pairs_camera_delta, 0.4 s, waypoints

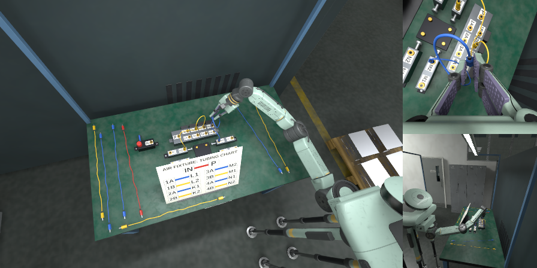R 76 -102 1149, -55 47 69, -60 -80 7, 12. Base. Camera 1189, 8 -43 -90

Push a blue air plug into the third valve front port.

position x=-25 y=+56 z=+56 rotation rx=-20.7 ry=-0.6 rz=+14.3 grip=-12 | base forward=+0 left=+0 turn_left=+0.0
